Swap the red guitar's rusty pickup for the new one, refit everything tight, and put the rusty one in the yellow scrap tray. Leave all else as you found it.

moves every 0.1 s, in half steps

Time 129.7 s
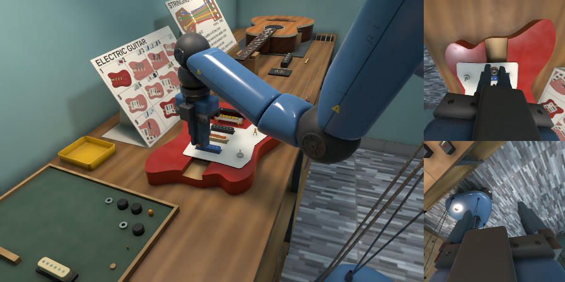C533 R613600493500600500574500567094e631563418 L480600408501600501424500565017e538560355

L399500423499576503500
L399500423499576503500
L400500424498576501500
L400502424498576501500
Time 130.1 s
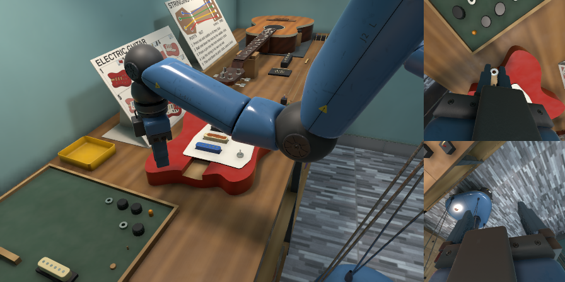C533 R613600493500600500574500567094e631563418 L458601390501600500472500596017e529558354

L402506424501576502500
L403518427501574502500
L407534430499570503500
L422560441499556503500
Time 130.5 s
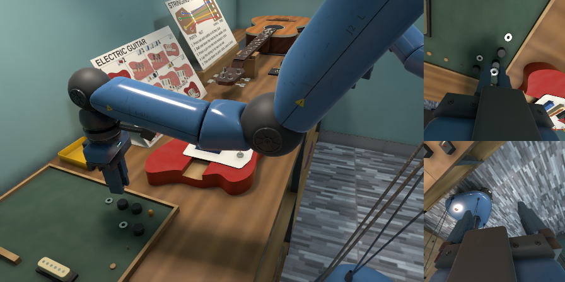C533 R613600493500600500574500567094e631563418 L438607375501600500525499597017e515553351

L441580455499540503500
L465576473499524503500
L485562491
L497542499
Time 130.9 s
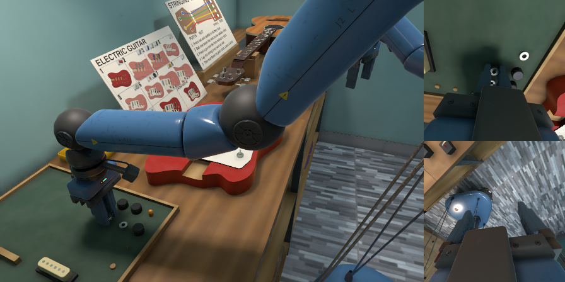C533 R613600493500600500574500567094e631563418 L431622369500600500539500592017e508549350

L501524502
hold
L501504502
hold
hold
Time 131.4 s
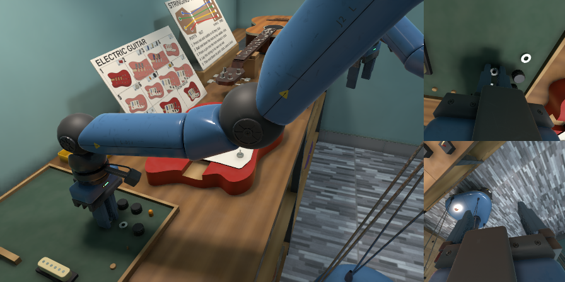C533 R613600493500600500574500567094e631563418 L431624369499600500539500592017e507548350

L501504502499502498514
L501504502500502500510
hold
hold
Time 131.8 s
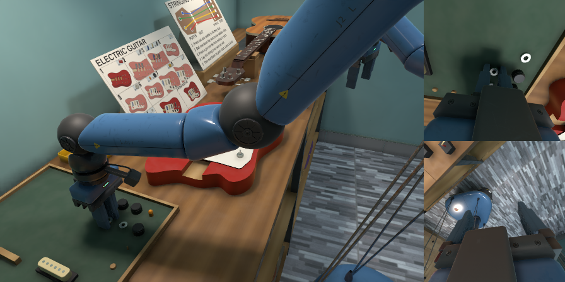C533 R613600493500600500574500567094e631563418 L431624370500600500540500592027e507549351

hold
hold
hold
hold
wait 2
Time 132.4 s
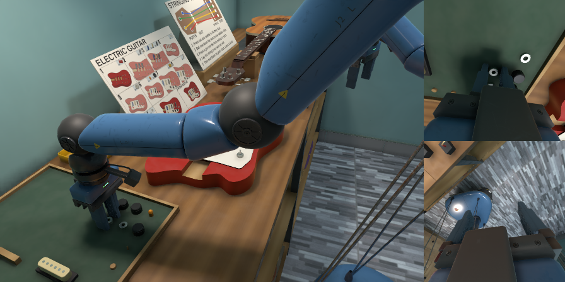C533 R613600493500600500574500567094e631563418 L431624370500600500540500592026e507548351

L500490500
L502476499
L503460501500504500500
L508450503500512500500
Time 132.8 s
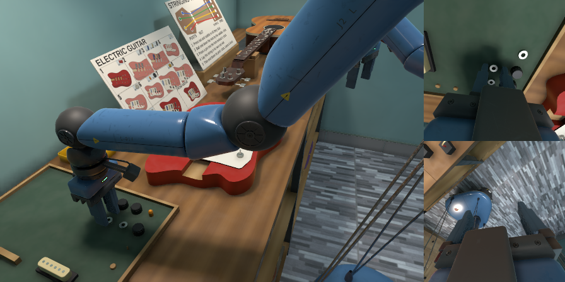C533 R613600493500600500574500567094e631563418 L432620370500600500540500592027e509549350

L520436511500532500500
L536430520499552498500
L554440532499576498500
L568454539500594500500
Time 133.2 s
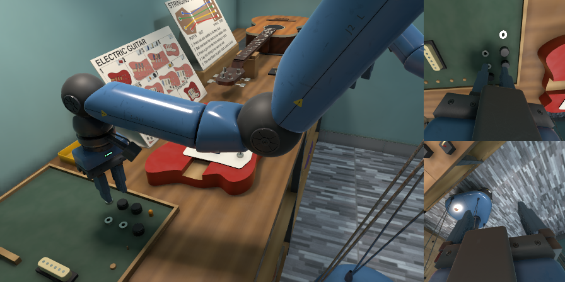C533 R613599493500600500574500567094e631563418 L439605374500600500572500569027e516553351

L578470542500604500500
L581482545499608498500
L584492548499608498500
L584498548499608498500
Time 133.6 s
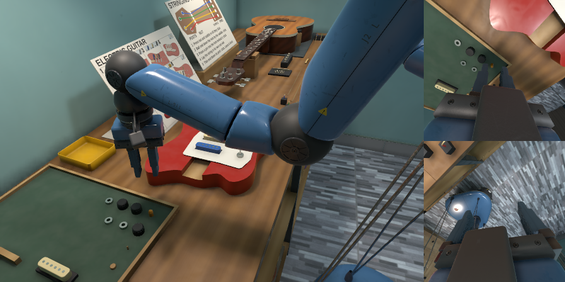C533 R613600493500600500574500567094e631563418 L457600384500600500600500495027e528558351

L582500546500606500500
L582500546502606499500
L584500546501608497500
L584500546499608498500
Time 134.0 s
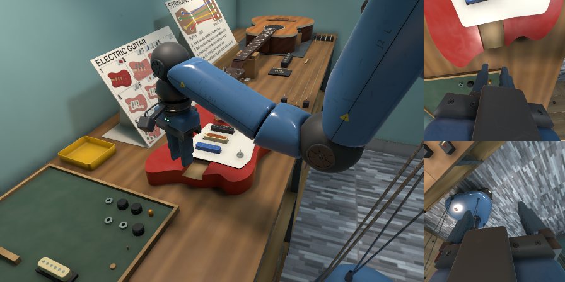C533 R613600493500600500574500567094e631563418 L473600393500600500572500430027e539561350

L582500548500606500500
L582500548502606499500
L582500546502606499500
L579500545500604500500
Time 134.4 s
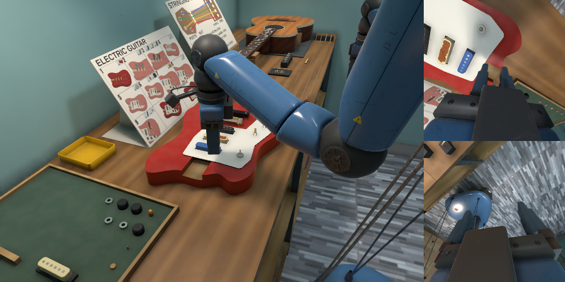C533 R613600493500600500574500567094e631563418 L494600405500600500487500401027e546562349

L573502541500594500500
L562506535501578497500
L542512524501554497500
L522516512500532500500
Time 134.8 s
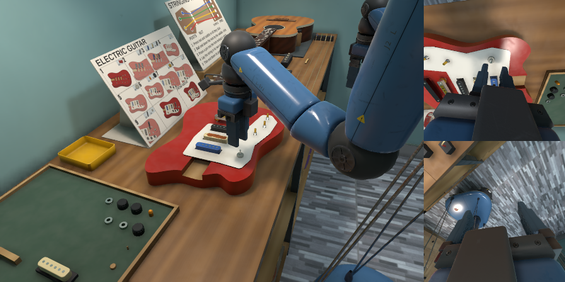C533 R613600493500600500574500567094e631563418 L506601412500600500437500423027e550563348

L509510505500514500500
hold
L500500500502500499500
L500500500
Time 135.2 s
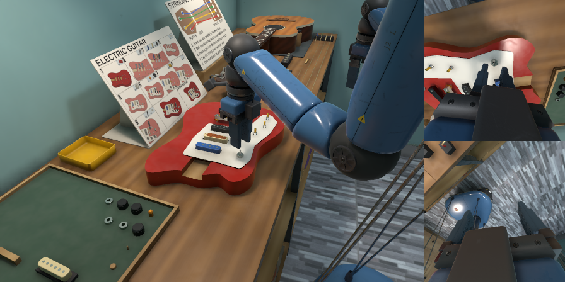C533 R613600493500600500574500567094e631563418 L508603413500600500429500429027e550563348

L500502500
L498514501
L498530501
L500536500
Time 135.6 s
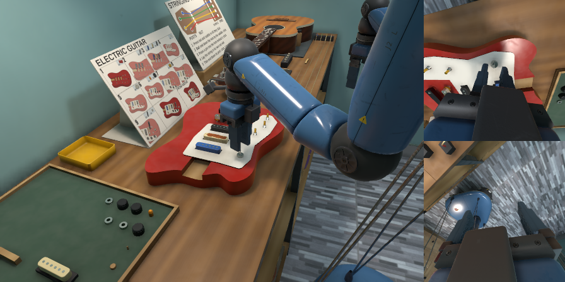C533 R613600493500600500574500567094e631563418 L508605413500600500429500429027e550563347

L500534500
L500526500
L502518499
L502510499
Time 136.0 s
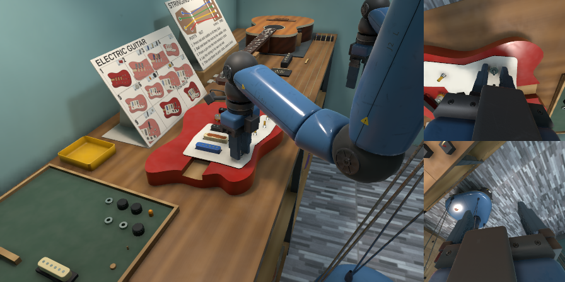C533 R613600493500600500574500567094e631563418 L508612414500600500429500429027e551563346

hold
hold
L500500500500500500473
hold
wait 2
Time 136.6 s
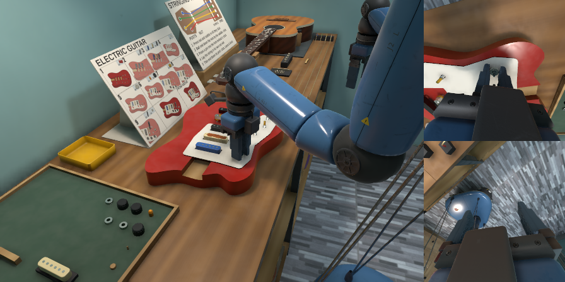C533 R613600493500600500574500567094e631563418 L508613413500600500429500429016e551563346

hold
hold
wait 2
L500498500500454500500
L500498500500408500500
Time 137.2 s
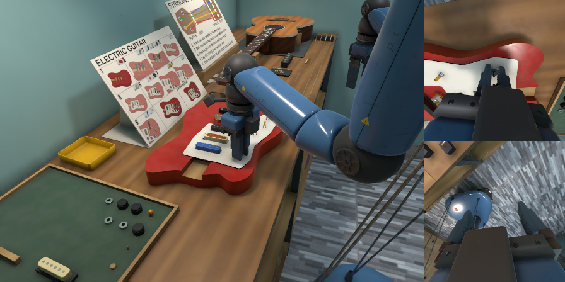C533 R613600493500600500574500567094e631563418 L508613413500600500440500420016e551563346

L500498500500392500500
L500498500500392500500
L500498500500392500500
L500498500500390500500
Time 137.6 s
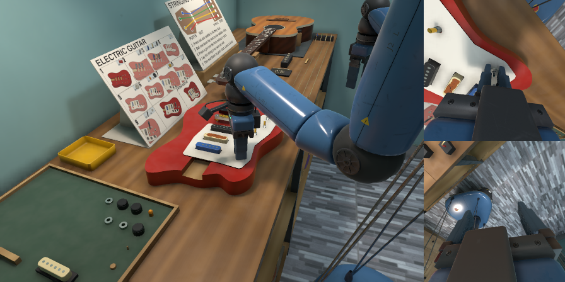C533 R613600493500600500574500567094e631563418 L508613413500600500518500402016e551563346

L500498500500390500500
L500498500500392500500
L500498500500392500500
L500498500500392500500
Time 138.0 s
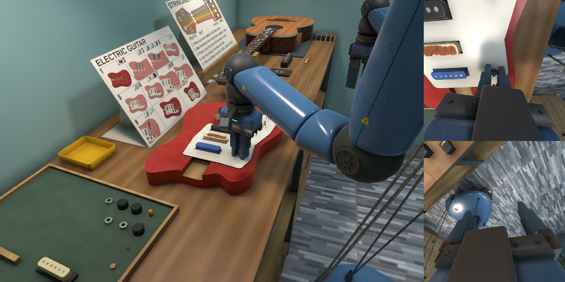C533 R613600493500600500574500567094e631563418 L508613414500600500579500439016e551563346

L500498500500390500500
L500498500500390500500
L500498500500392500500
L500498500502392499500
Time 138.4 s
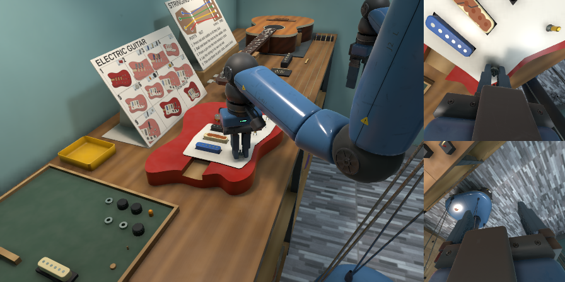C533 R613600493500600500574500567094e631563418 L508613414500600500596500528016e551563347

L500498500502390499500
L500498500500390500500
L500498500500392500500
L502498499500392500500
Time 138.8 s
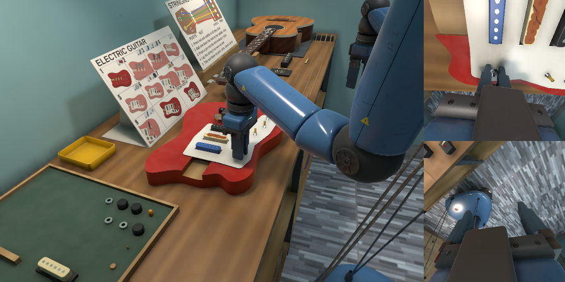C533 R613600493500600500574500567094e631563418 L508613413500600500544500590016e551563346

L502498499500390500500
L502498499502390499500
L500498500502392499500
L500498500500392500500
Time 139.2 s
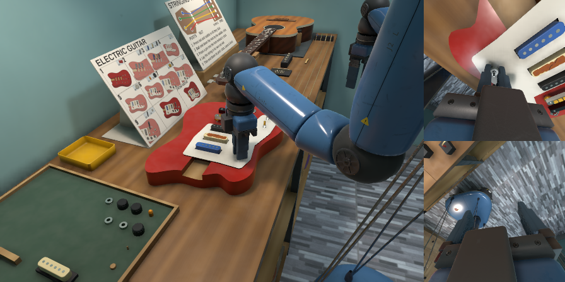C533 R613600493500600500574500567094e631563418 L508613413500600500472500596016e551563346

L500498500500392500500
L500498500500392500500
L500498500500390500500
L500498500500390500500
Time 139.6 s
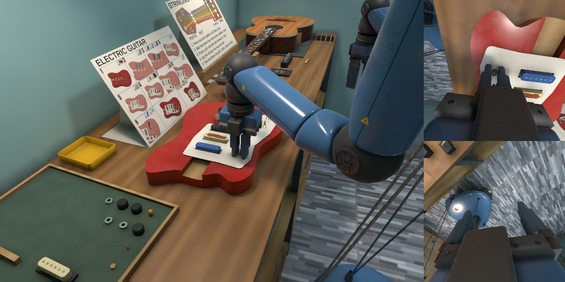C533 R613600493500600500574500567094e631563418 L508613413500600500406500534016e551563346

L500498500500392500500
L500498500500398500515
L500498500500438500511
L500498500500480500500
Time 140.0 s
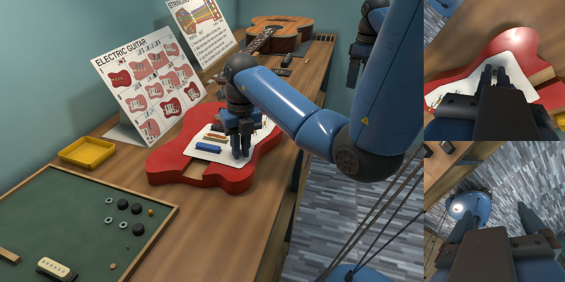C533 R613600493500600500574500567094e631563418 L508613413500600500405500469016e551563346

hold
hold
L500500500500500500500
L500500500500508500500
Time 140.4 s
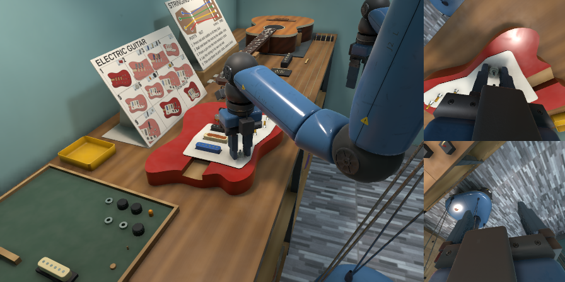C533 R613600493500600500574500567094e631563418 L508613414500600500406500465027e551563347

L502500499500546500500
L502500499500588500500
L500500500500606500500
L500500500500608500500
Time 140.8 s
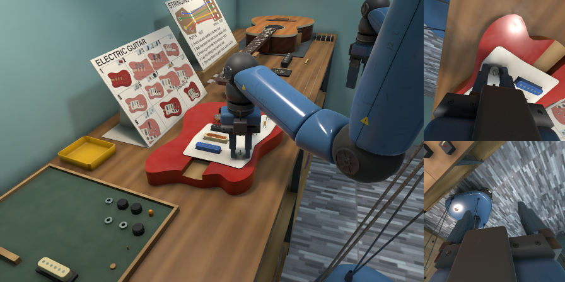C533 R613600493500600500574500567094e631563418 L508613414500600500402500520027e551563346

L500500500500608500500
L500500500500608500500
L500498500500610500500
L500498500500610500500
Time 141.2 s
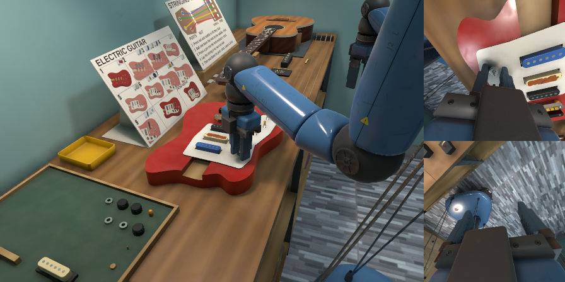C533 R613600493500600500574500567094e631563418 L508613414500600500450500586027e551563346

L500500500500608500500
L500500500500608500500
L499500498500608500500
L499500498500608500500
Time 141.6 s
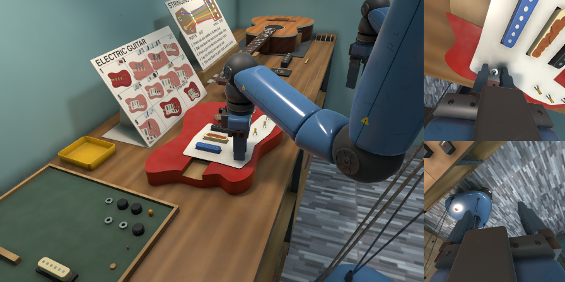C533 R613600493500600500574500567094e631563418 L508613414500600500530500595027e551563346

L502500499500610500500
L502498499500610500500
L500498500500608500500
L500500500500608500500
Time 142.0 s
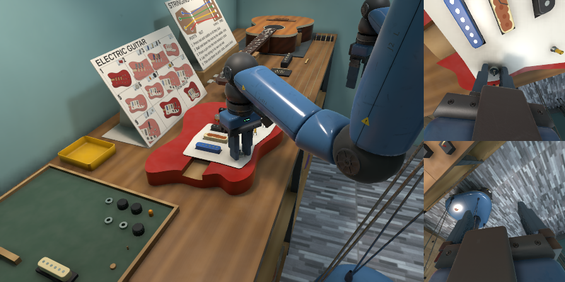C533 R613600493500600500574500567094e631563418 L508613413500600500586500551027e551563346

L500500500500608500500
L500500500500610500500
L500500500501610502500
L500500500501608502500
